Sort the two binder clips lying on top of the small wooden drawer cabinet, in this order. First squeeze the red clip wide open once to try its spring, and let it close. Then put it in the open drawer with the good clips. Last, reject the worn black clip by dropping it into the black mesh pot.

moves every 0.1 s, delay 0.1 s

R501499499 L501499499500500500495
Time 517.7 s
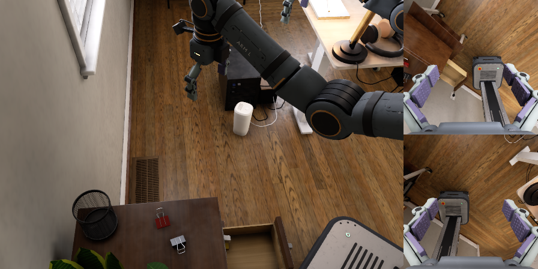C550 R568647494500600500563500577106e628615445 L499645410500600500563500577106e559614361

L497500495501501501500
L490502487502502502473
L481505477504505505500
L473508467506508509460
L468511459507512511467
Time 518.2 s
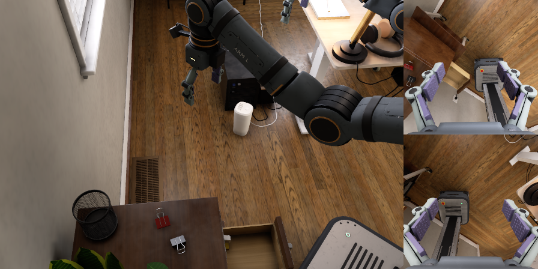C550 R568647495500600500563500577106e628615445 L495646406497600503566500575084e558616359

L465512453506515510460
L465513449503517507473
L466513446499518502466
L470514444495518498500
L474514442492518494471
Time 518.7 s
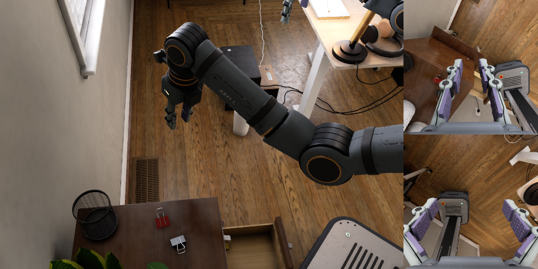C550 R567647494500600500563500577106e628615445 L480652387489599510581503559024e553622342

L479516441492518493500
L484518440492518493500
L489521441494516495500
L493526444496513497500
L496529454498508499500
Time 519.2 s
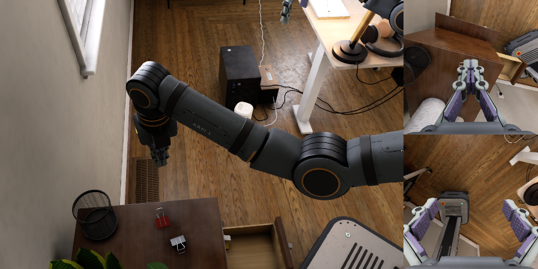C550 R567647494500600500563500577106e628615445 L471660362500600501593500536000e546617332

L498529468
L500522483
L501512493
hold
hold
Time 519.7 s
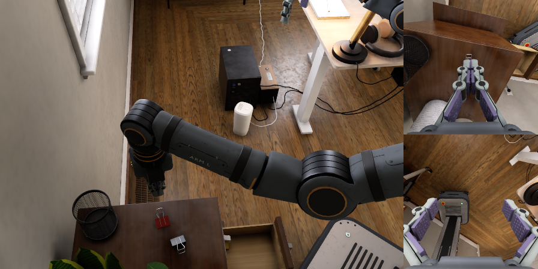C550 R567647494500600500563500577106e628615445 L470670352500600500595500531000e547619324

hold
hold
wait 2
L504497501
hold
hold
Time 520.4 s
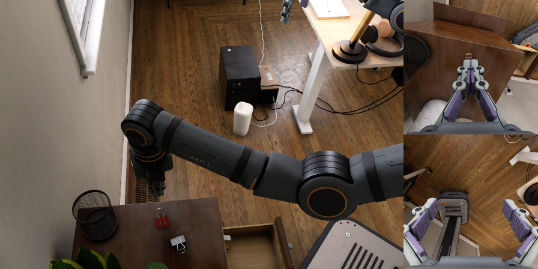C550 R567647494500600500563500577106e628615445 L470670351500600500595500531000e547619324

hold
hold
L501505498
L500512496500499500500
L499522495
L499527495
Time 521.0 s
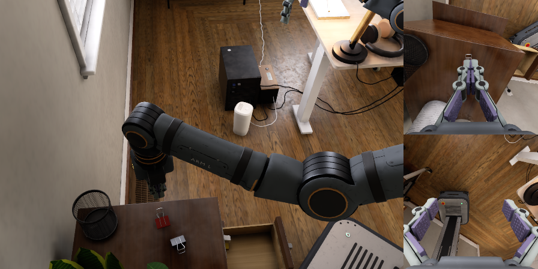C550 R567647494500600500563500577106e628615445 L470672351500600500595500532000e547619324

L500527497500499500500
L501523498
L501518499
L502516500
L502514500
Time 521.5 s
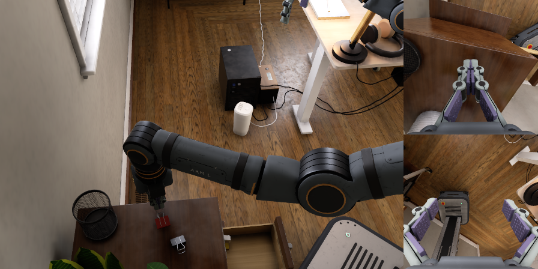C550 R567647494500600500563500577106e628615445 L469682350501600500594499533000e547619325

L502514500
L503516499
L503517498
L503516497
L503515497
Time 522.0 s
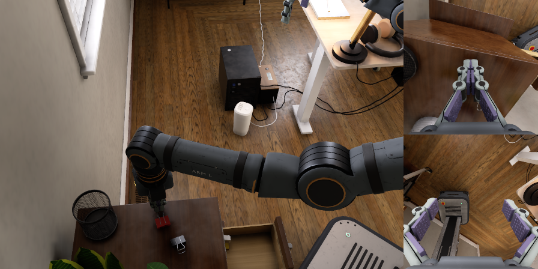C550 R568647495500600500563500577106e628615445 L469687351500600500594500533000e547618327

hold
R500499499
hold
hold
hold
